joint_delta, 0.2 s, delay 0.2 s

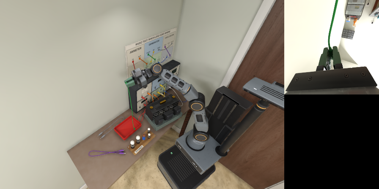R joints 49 14 49 46 58 -63, 495 -325 537, 95 -15 -29, 5 94 -34, 11. Torso joints 365. Base. Camera 758 255 1039, -39 -62 -68, -85 52 1

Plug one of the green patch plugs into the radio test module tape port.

R499461464478392716489
